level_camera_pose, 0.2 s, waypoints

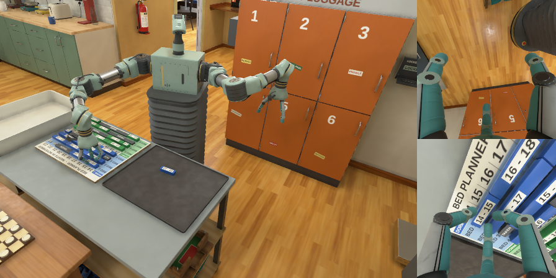R -539 852 1025, 0 100 -1, 52 1 86, 29, tips 0 -28 147, 15 13 144, -15 13 143. L 388 648 1227, 0 100 0, -98 0 21, 142, tips 0 82 147, 71 -41 147, -71 -41 147. Base. Camera 904, 3 56 83, 100 -6 0
R365713506500600499552501586029t500500500i500500500m500500500 L597662557500600500402500521142t500500500i500500500m500500500 B500500500

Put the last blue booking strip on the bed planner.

R369710506500600499551501586043t500497500i510503503m490503503
